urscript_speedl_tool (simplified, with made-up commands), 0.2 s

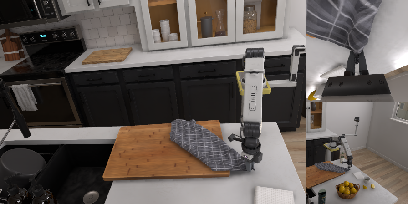R 273 791 757, 0 100 0, 77 0 64, 8. Camera 819, -8 49 87, 99 16 0

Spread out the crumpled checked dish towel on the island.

speedl(in_tool([0.000, 0.001, -0.102, 0.00, 0.00, 0.00]), a=5)
rq_move(224)
